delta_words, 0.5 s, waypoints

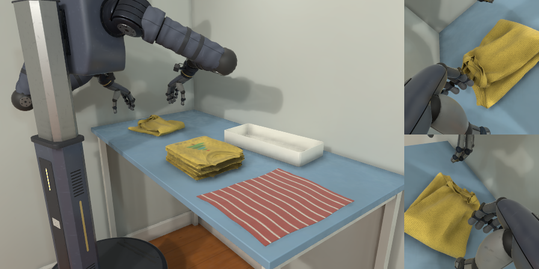R -127 298 1450, 0 100 0, -80 0 59, 56, tips 15 11 124, 21 82 125, 4 83 125, -13 83 121, -27 85 109. L -379 328 1449, -1 100 0, -74 -1 -68, 74, tips 15 -5 125, 21 -92 126, 4 -95 125, -12 -94 122, -28 -93 107. Base. Camera 442, -1 30 95, 100 2 0

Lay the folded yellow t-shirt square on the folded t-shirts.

R right 13 down 7 away 13 tipaway 1 ccw 1 tipleft 1 close 3t500501500i500498500m500498500r500497500l500498500 L right 64 up 12 near 24 cw 20 tipleft 1 close 7t500494500i500505501m500508500r500505500l500503502 B500500500
